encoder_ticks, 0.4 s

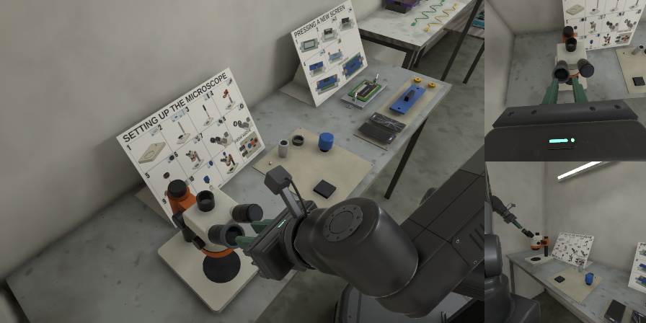R joints -53 32 88 -52 61 104, 535 312 1106, 64 -29 -71, -40 -91 1, 27. Torso joints 472. Base. Camera 443 575 1564, 25 -65 -72, -94 -33 -3
1444,2413,3047,1458,2740,3229,27,472,0,0,2048

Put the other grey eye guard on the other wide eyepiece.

1485,2318,3203,1483,2661,3224,27,472,0,0,2048
